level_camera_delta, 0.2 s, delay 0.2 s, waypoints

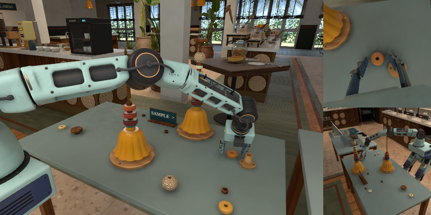R 298 494 730, 12 87 48, 97 0 -24, 69. Base. Camera 524, 0 38 93, 100 0 0

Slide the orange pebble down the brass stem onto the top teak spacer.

R499503500500500500467 B500500501
